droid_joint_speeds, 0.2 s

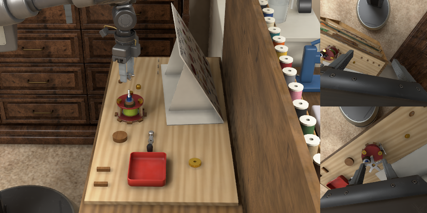R joints 108 26 -122 116 -62 5 -150, 467 -201 1031, 0 0 -100, 54 84 0, 48. L joints 112 8 -87 142 -76 18 -134, 307 75 1150, 0 0 -100, 0 100 0, 110. Torso joints 845. Base. Camera 243 -1721 1912, 18 82 -55, 98 -22 -1

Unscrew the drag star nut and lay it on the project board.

[-0.09, -0.49, 0.20, -0.23, -0.05, 0.08, 0.95, 0.64, 0.02, -0.03, 0.02, -0.01, 0.00, 0.02, 0.03, 0.00, -0.005, 0.000, 0.000, 0.00]
